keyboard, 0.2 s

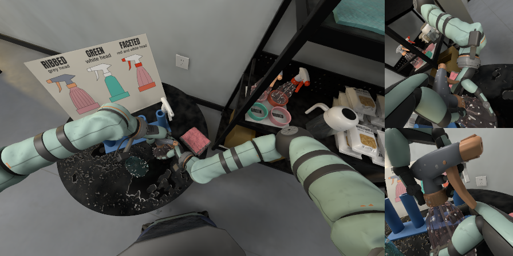R -76 569 175, -87 49 2, 2 -1 100, 60, tips 12 4 105, 18 73 105, 4 79 105. L -68 492 176, -1 100 -1, -95 -1 -31, 25, tips 21 -19 104, 17 -57 105, 4 -55 104. Base. Head -12 34. Camera 636, 9 90 44, 99 -10 0

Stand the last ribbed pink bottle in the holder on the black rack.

R> d1 s2 q11 x15 L> r1 e18 x16 thumb -2 0 0 index 0 1 0 middle 0 -1 1
